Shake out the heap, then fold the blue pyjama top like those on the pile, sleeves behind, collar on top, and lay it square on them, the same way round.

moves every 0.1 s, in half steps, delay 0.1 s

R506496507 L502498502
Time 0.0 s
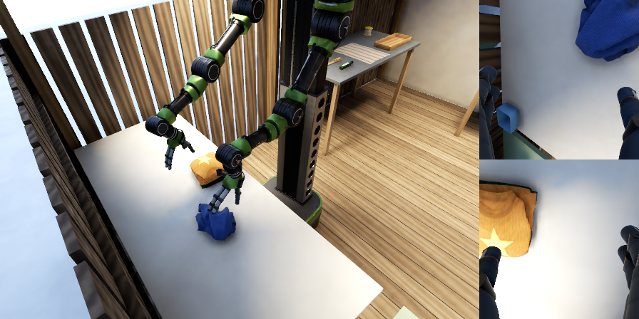C541 R417726516500600500431500428126t500425646i512574647m488574647e455640568 L473726440467588466561548563126t500575645i512426647m488426647e542665511

R502500508498502500500 L500498502500498502500
R499510506497506503500 L500498502499494504500
R493522508493514506500 L498498502499488506500
R490534508490520508500 L496498501498482511500
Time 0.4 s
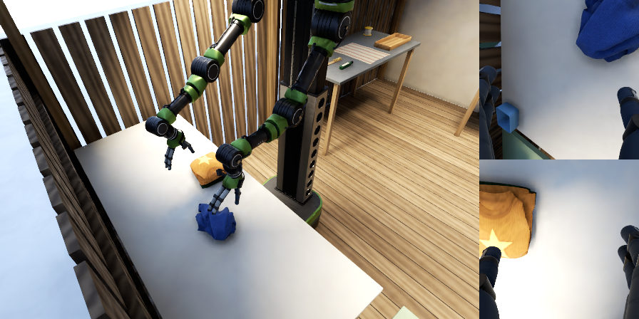C541 R417727516500600500430500429126t500425646i512574647m488574647e455639568 L473726440466588466560548563126t500575645i512426647m488426647e542665511

R486544511486526509500 L494498501499476513500
R487550515482530512500 L494498501499472516500
R488552519480532512500 L494496501500470518500
R489550523480534512500 L495496503502468518500
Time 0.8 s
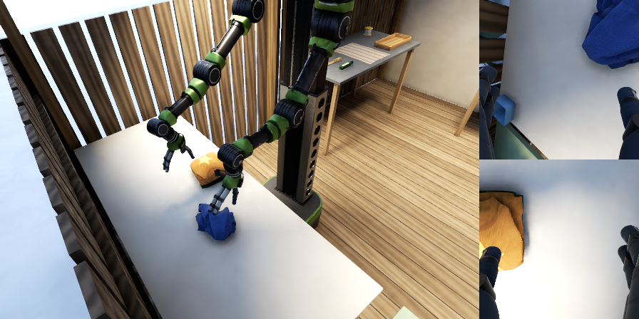C541 R414734517494600493421491440126t500425646i512574647m488574647e456646572 L472726440465585460548553570126t500575645i512426647m488426647e543667512

R491546524482534510500 L497496505502468518500
R491542524481536508500 L497496505504468518500
R493540526481536508500 L497496505504468518500
R496536529481536508500 L497496507506468517500
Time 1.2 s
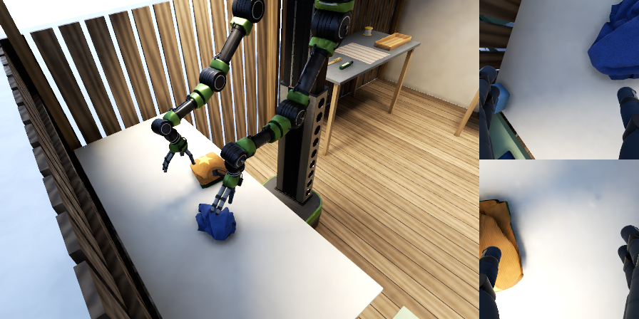C541 R412741519487598486413482454126t500425646i512574647m488574647e460659581 L471725440464582456532555577126t500575645i512426647m488426647e546669514

R501532533481536506500 L500496508506468517500
R504526536481536506500 L500494508506468519500
R508520539480536504500 L500494510508468519500
R511516541480536504500 L500494510508466519500
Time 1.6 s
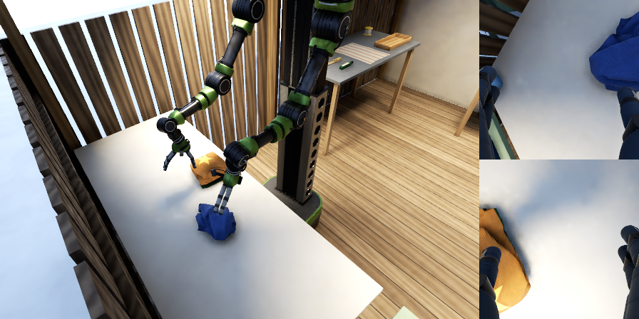C541 R411747524480596479406475477126t500425646i512574647m488574647e465669591 L471725441465580452511555583126t500575645i512426647m488426647e548672516

R516510544480538504500 L500494510510466518500
R518506545480538502500 L503494512510468518500
R522500546480536502500 L503494514512468518500
R525496548480536500500 L503492516514468517500
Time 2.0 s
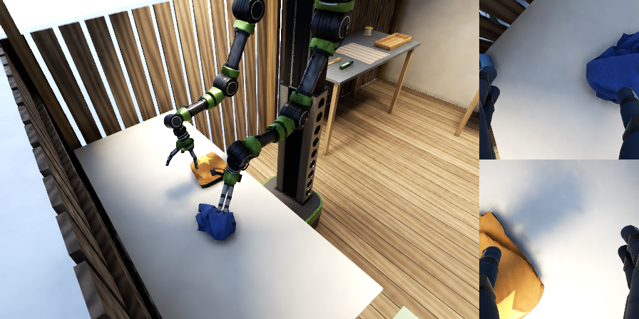C541 R413749530473593474404472499126t500425646i512574647m488574647e473678602 L471724442466580450490550586126t500575645i512426647m488426647e550674518

R529490549479536498500 L503494516514468517500
R531486551479536498500 L502494518516468517500
R534480552481536496500 L502494520516470517500
R538476553481536496500 L502492520518470519500
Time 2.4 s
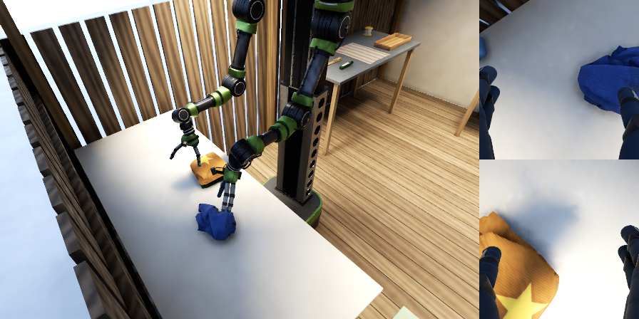C541 R417748538468590470406473520126t500425646i512574647m488574647e483685613 L471723444467580450471542586126t500575645i512426647m488426647e553676520

R542468552479534496500 L503494522518470519500
R546464551478534494500 L503492522518468519500
R550456553478534494500 L503492524520470518500
R550452553478534492500 L504490526522470518500
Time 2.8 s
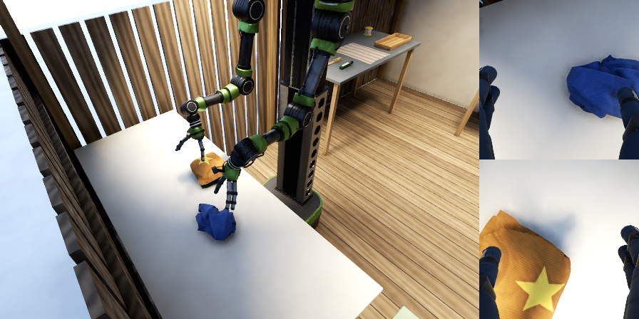C541 R423743546464587466411479540126t500425646i512574647m488574647e495689624 L471723448468582453454530583126t500575645i512426647m488426647e555678523

R553446554478534492500 L502490528522470518500
R555442554476532491500 L502490528524472517500
R556438551477530491500 L502490530524474515500
R555438547477528491500 L502488526522476516500
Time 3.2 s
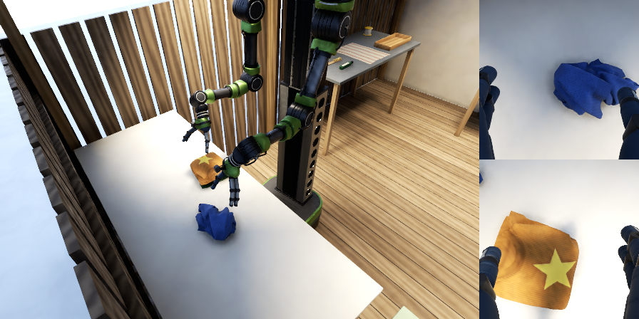C541 R431735554461584463419489558126t500425646i512574647m488574647e507690634 L471721452467585458439515578126t500575645i512426647m488426647e558680525

R547444539482524492500 L501490524519478512500
R539452530484518493500 L500494520515482511500
R527466521489512496500 L501494514512488508500
R517480513
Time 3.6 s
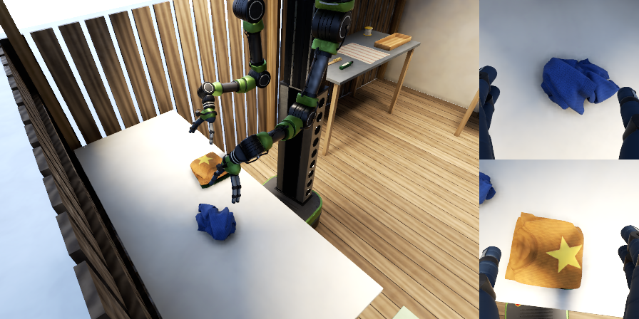C541 R438726559460582459427498568126t500425646i512574647m488574647e519689641 L471720455466586463429503571126t500575645i512426647m488426647e560681527

hold
R505496503500502500500
R502498502 L500498502
hold
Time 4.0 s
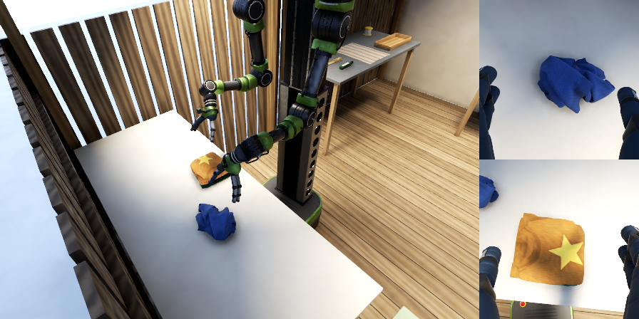C541 R440725560460582459428500570126t500425646i512574647m488574647e521688643 L471720456465587464428500570126t500575645i512426647m488426647e560681527

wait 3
L503498503
hold
hold
R503498503
hold
hold
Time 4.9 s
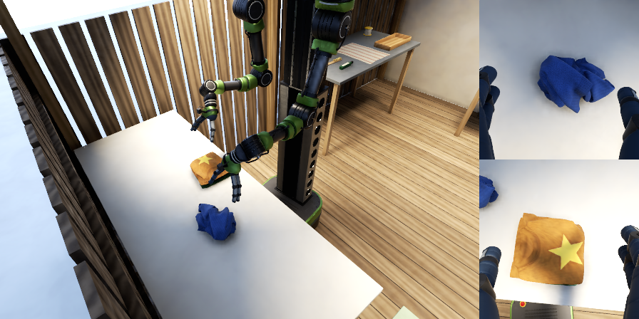C541 R440724560460582459428500570126t500425646i512574647m488574647e522688643 L471720456465587464428500570126t500575645i512426647m488426647e560682528

hold
B500501500
B501506498
L502498502 B503516495
L504498499 B506528492
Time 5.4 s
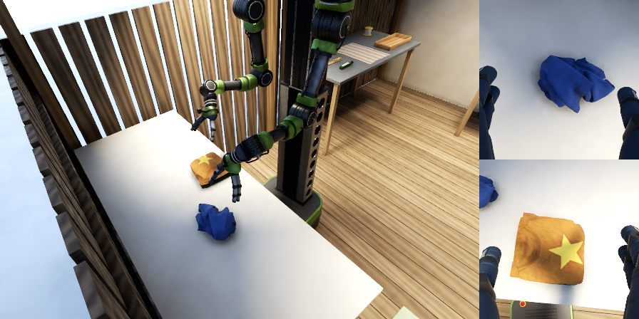C541 R440724561460582459428500570126t500425646i512574647m488574647e522688643 L471720456465587464428500570126t500575645i512426647m488426647e561682527

B509539490
B511548487
B513556485
B514561483
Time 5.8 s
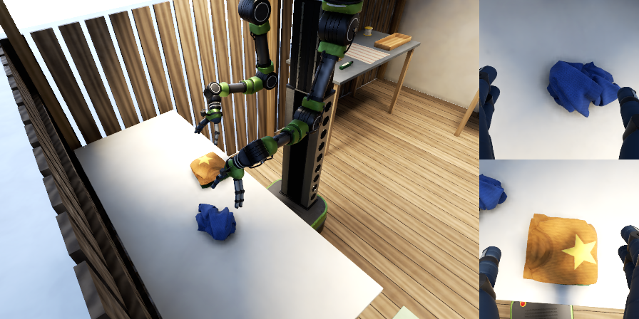C541 R447725552459582460430500572126t500425646i512574647m488574647e531688631 L475720447465587465430500572126t500575645i512426647m488426647e567682515

B515565482
B515566481
B515566481
B514564482
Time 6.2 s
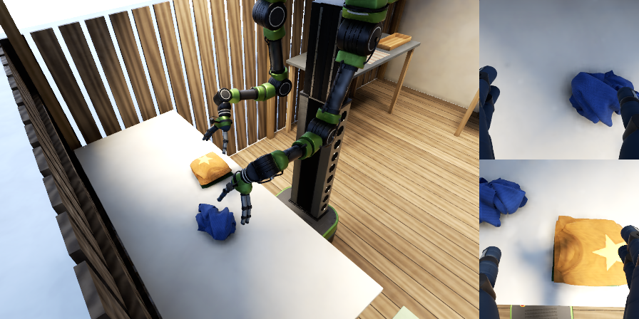C541 R459724535457582462434500575126t500425646i512574647m488574647e547688610 L481720428463587467434500575126t500575645i512426647m488426647e576682492

B513560484
B512554485
B510546487
B508537490
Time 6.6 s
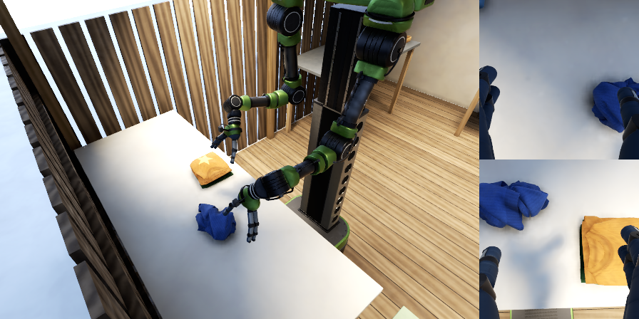C541 R469724518455582465438499578126t500425646i512574647m488574647e561688590 L487720410461587469438500578126t500575645i512426647m488426647e584682470

B506526493
B504514496
hold
R497500507
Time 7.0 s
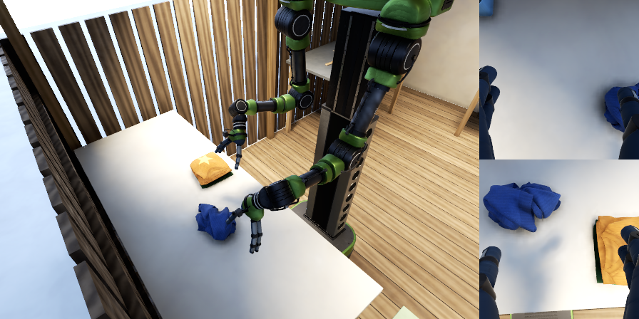C541 R474724509454582466440499580126t500425646i512574647m488574647e567688579 L489720402460587470440500580126t500575645i512426647m488426647e588682460

hold
hold
hold
hold
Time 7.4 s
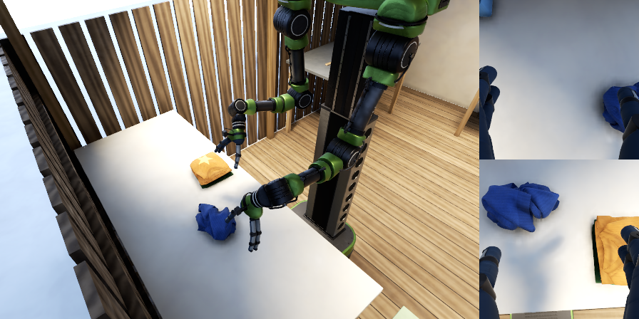C541 R473725511454582465440500580126t500425646i512574647m488574647e566688580 L488719403461587470440500580126t500575645i512426647m488426647e588682460

R497500488500500498500t500507500i500493500m500493500
R489504480499500494500t500512500i500488500m500488500
R479510468496502489500t500511500i500489500m500489500
R470516455495502485500t500511499i500490499m500490499
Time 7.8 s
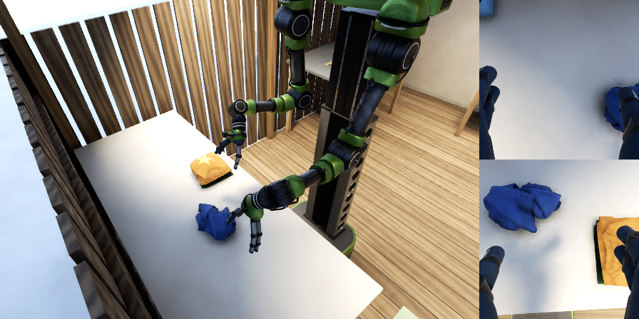C541 R473725509455582466440500580118t500432646i512567647m488567647e565688579 L489720402460587470439500580126t500575645i512426647m488426647e588682460

R463522443492502483500t500511500i500489500m500489500
R461528435492502481500t500511500i500489500m500489500
R462532430491502479500t500512500i500488500m500488500
R463536432491504477500t500511500i500489500m500489500
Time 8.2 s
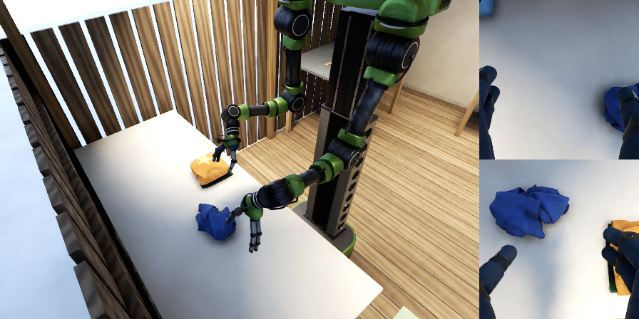C541 R468728501462585463441508580091t500445646i512553647m488553647e556690575 L489720402461587470439500580126t500575645i512426647m488426647e588682460

R465540434491504477500t500511500i500489500m500489500
R468542437491504477500t500511500i500488500m500488500
R473546440489502480500t500512500i500488500m500488500
R475548442489502480500t500501500i500499500m500499500
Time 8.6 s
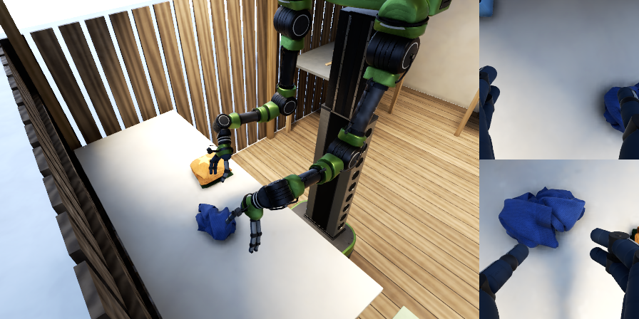C541 R462734490471587460444519581064t500459646i512540647m488540647e544690569 L489720402460587470439500580126t500575645i512426647m488426647e588682460

R478554445488502480500t500508499i500494499m500494499
R480558447488502482500t500504500i500496500m500496500
R486562452486502483500t500507499i500495499m500495499
R489560457488502484500t500515496i500487498m500487498
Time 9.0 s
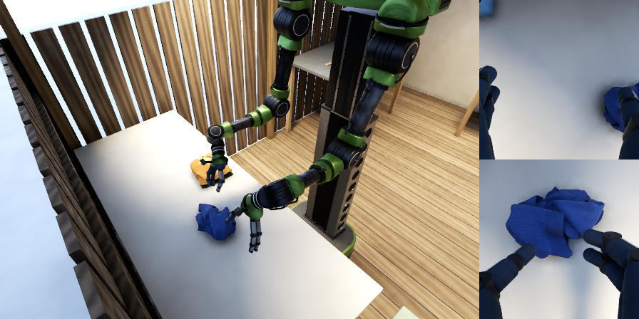C541 R458743481481587455448529580049t500467645i512533646m488533646e535688563 L489720402461587470439500580126t500575645i512426647m488426647e588682460

R493550467489502488500t500503500i500498500m500498500
R495540475492502491500t500497501
R497524486495502495500
R498512492
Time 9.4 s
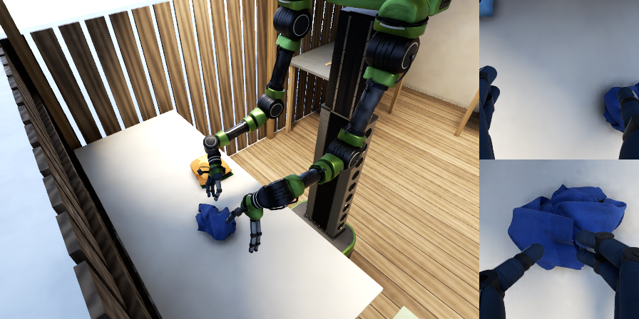C541 R457751475487586450451538578037t500473645i512527646m488527646e528686559 L489720402461587470439500580126t500575645i512426647m488426647e588682460

hold
hold
R502498502
hold
hold
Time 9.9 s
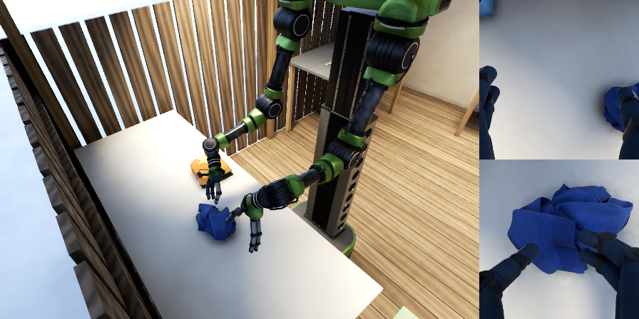C541 R457753474487585449452539578043t500469645i512529646m488529646e526686558 L489720402460587470439500580126t500575645i512426647m488426647e588682460

R500504500
R499512496
R498522490
R497530486
R496538482
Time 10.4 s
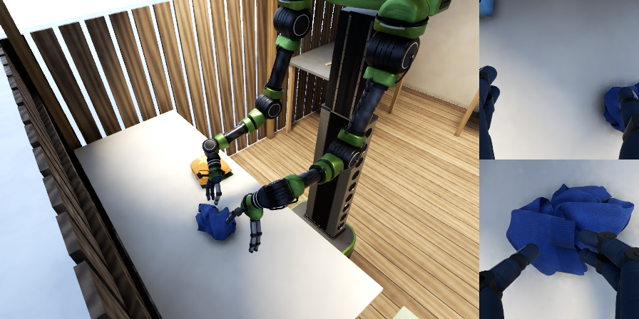C541 R456754473487585449452539578043t500469645i512529646m488529646e525685557 L489720402460587470439500580126t500575645i512426647m488426647e588682460

R494542481
R494542481
R496540482
R497534486
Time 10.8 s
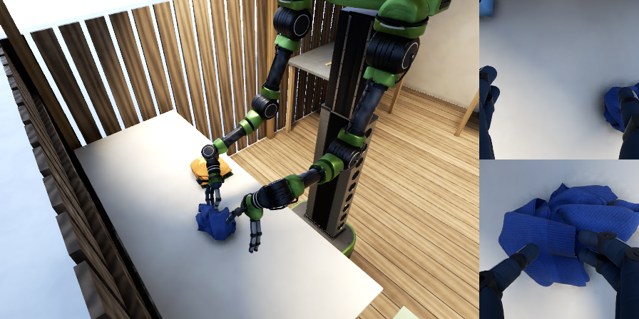C541 R455760470487585449452540578043t500469645i512529646m488529646e520683553 L489720402460587470439500580126t500575645i512426647m488426647e588682460

R498526490
hold
R502506498
hold
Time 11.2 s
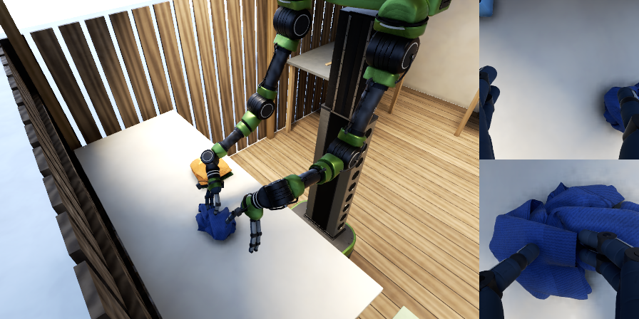C541 R454766468487585449452540578043t500469645i512529646m488529646e516680550 L489720402460587470439500580126t500575645i512426647m488426647e588682460

hold
hold
Rt500504500i500496500m500496500
Rt500505500
Rt500505500i500495500m500495500
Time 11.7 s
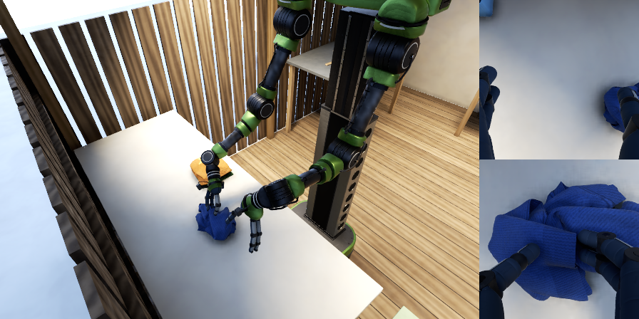C541 R455766468487585449452539578040t500471645i512528646m488528646e515680550 L489720402460587470439500580126t500575645i512426647m488426647e588682460

Rt500505500i500496500m500495500
Rt500505500i500496500
Rt500505500i500496500m500496500
Rt500505500i500496500m500496500
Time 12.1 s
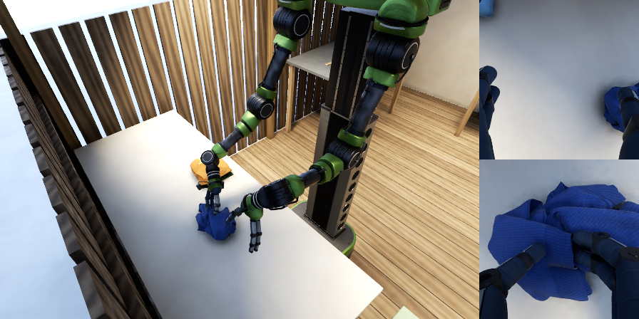C541 R454766468487585449452539578029t500477645i512523646m488523646e515680550 L489720402460587470439500580126t500575645i512426647m488426647e588682460

Rt500505500i500496500m500496500
Rt500505500i500496500m500495500
Rt500505500i500496500m500495500
Rt500505500i500496500m500495500
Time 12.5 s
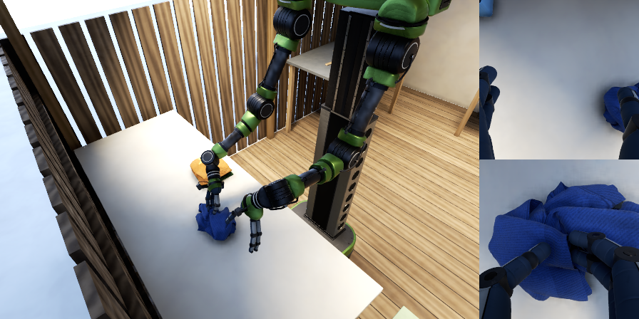C541 R454766468487585449452539578018t500483645i512518646m488518646e515680550 L489720402460587470439500580126t500575645i512426647m488426647e588682460

Rt500505500i500496500m500495500
Rt500505500i500496500m500495500
Rt500505500i500495500m500495500
Rt500505500i500495500m500495500
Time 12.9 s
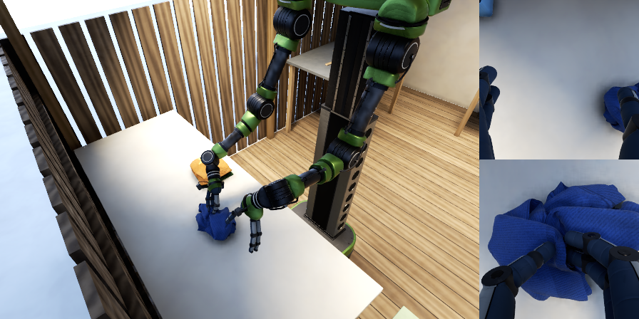C541 R454766468487585449452539578008t500489646i512514646m488513647e515680550 L489720402460587470439500580126t500575645i512426647m488426647e588682460

Rt500505500i500495500m500495500
Rt500505500i500495500m500494500
Rt500506500i500495500m500494500
Rt500506499i500495500m500493499
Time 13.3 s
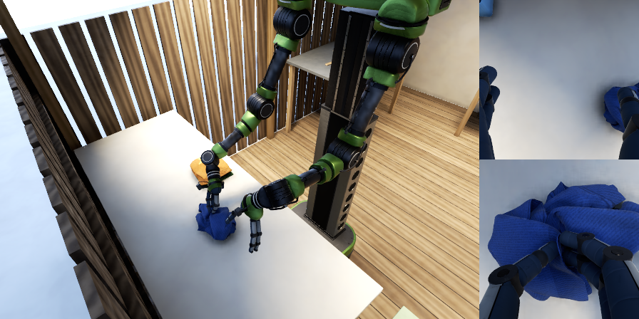C541 R454766468487585449452539578000t500493646i512509647m488509647e515680550 L489720402460587470439500580126t500575645i512426647m488426647e588682460

Ri500494500m500492499
Rt500503498i500494499m500494498
Rt500504498i500495499m500495498
Rt500514494i500491496m500489495
Rt500523488i500485492m500482491
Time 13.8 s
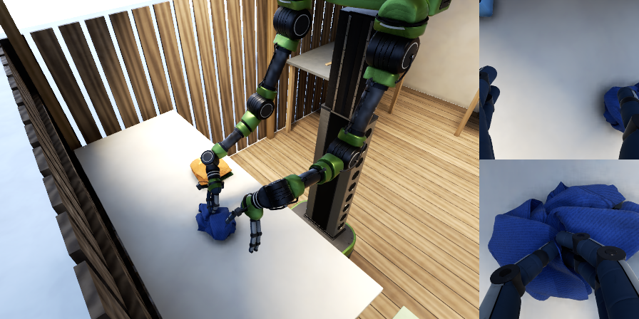C541 R454766468487585449452539578000t500494647i512505648m488507648e515680550 L489720402460587470439500580126t500575645i512426647m488426647e588682460

Rt500528483i500480489m500477488
hold
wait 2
R502488500500498502500
R502476498501498504500
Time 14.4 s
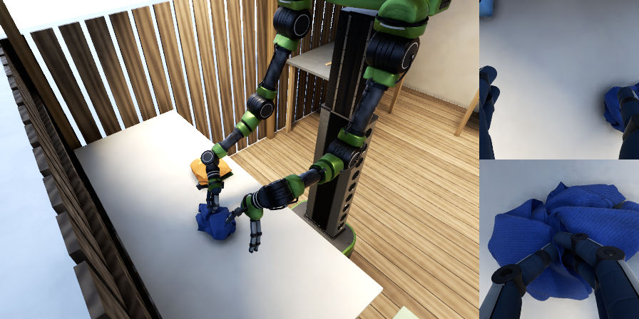C541 R454766468487585449452539578000t500495646i512504647m488506648e515680550 L489720402460587470439500580126t500575645i512426647m488426647e588682460

R501458494500496508500
R502442491500496510500
R501428487501496514500
R503420485501494516500
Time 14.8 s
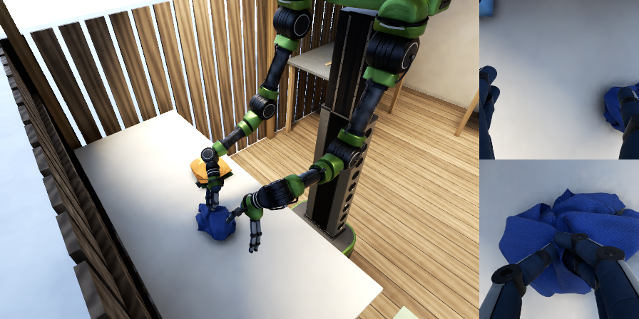C541 R454762467485585449449538578000t500495646i512503646m488506648e519682551 L489720402461587470439500580126t500575645i512426647m488426647e588682460

R503414485500494520500
R505412485500494520500
R505412485501494522500
R505412485501494522500
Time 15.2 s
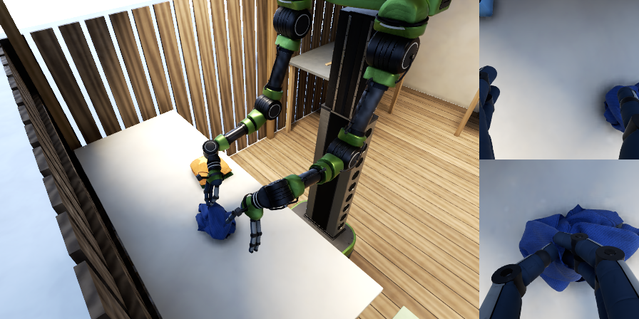C541 R454747464478583449443531576000t500495646i512503646m488506648e525684554 L489720402461587470439500580126t500575645i512426647m488426647e588682460

R505418485501494522500
R503424487500494520500
R504436489499494516500
R504450491501496512500
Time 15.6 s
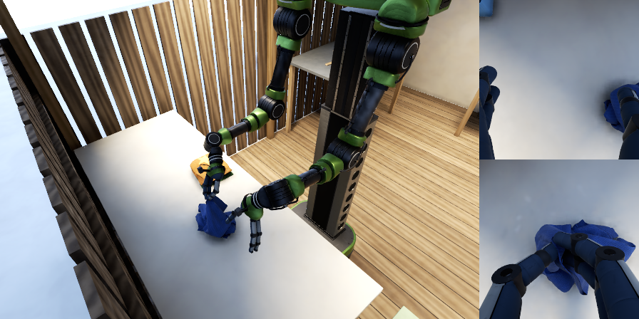C541 R454735462470581449437524574000t500496646i512503646m488506648e529686556 L489720402460587470439500580126t500575645i512426647m488426647e588682460

hold
R502484498
hold
R502496502
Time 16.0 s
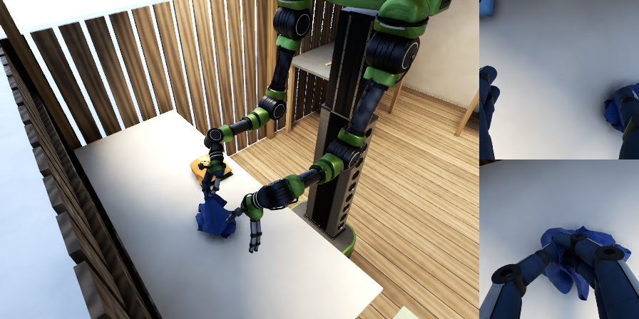C541 R455730460467580449436521574000t500496646i512503646m488506648e530686556 L489720402460587470439500580126t500575645i512426647m488426647e588682460

hold
hold
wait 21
R500486498497500505500 L511494502497502505500
R499472494495498507500 L519490502496504509500
